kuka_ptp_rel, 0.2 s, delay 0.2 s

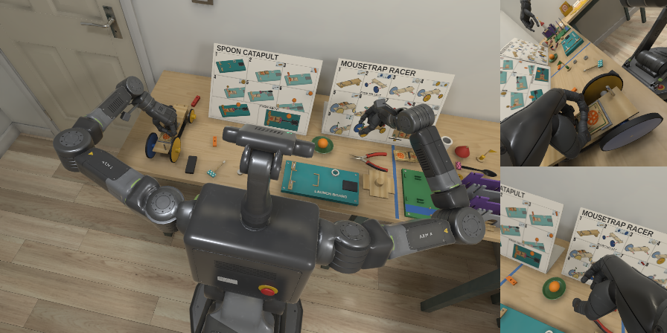R joints 74 67 -45 107 83 -73 44, 515 -280 208, 0 41 -91, 100 0 0, 19, tips 15 23 124, 15 71 126, 6 43 74, -10 41 66, -22 40 59. L joints 104 73 -105 80 132 -79 -90, 446 408 67, 1 -1 -100, -1 100 -1, 0, tips 18 -40 104, 23 -49 105, 6 -44 66, -10 -40 59, -21 -40 53. Torso joints 216. Base. Camera -267 -39 1023, 55 10 -83, 21 -98 2

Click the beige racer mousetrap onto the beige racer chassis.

R: PTP_REL {A1 -0.06, A2 0.02, A3 0.00, A4 -0.09, A5 0.05, A6 0.06, A7 -0.10}
R: GRIP(18.8)
L: PTP_REL {A1 1.11, A2 0.22, A3 0.76, A4 0.28, A5 -0.31, A6 -1.41, A7 1.22}
L: GRIP(0.1)
L: SET_thumb({thumb_x -0.2, thumb_y 9.1, thumb_z 2.9})
L: SET_index({index_x -2.2, index_y -9.7, index_z 2.8})
L: SET_middle({middle_x 0.0, middle_y 0.5, middle_z 5.9})
L: SET_ring({ring_x 0.1, ring_y 0.3, ring_z 3.8})
L: SET_little({little_x 0.1, little_y 0.5, little_z 4.3})
